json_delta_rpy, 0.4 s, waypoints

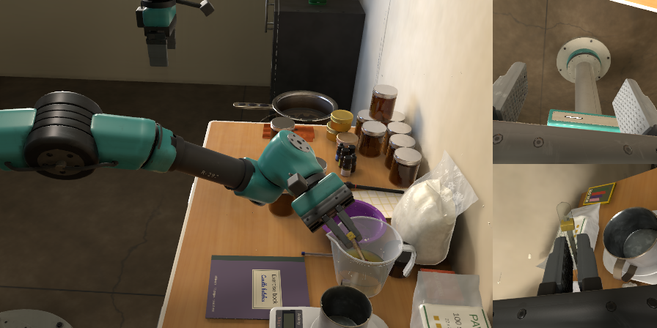R 951 -207 210, 55 -77 -31, -78 -34 -53, 9. L 578 197 368, 0 0 -100, 0 -100 0, 94. Camera 788 -793 753, -2 82 -57, 100 3 2

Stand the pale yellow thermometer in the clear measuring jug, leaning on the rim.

{"right": {"position": {"x": 0.1, "y": 1.0, "z": -9.7}, "grip": 0.00}}
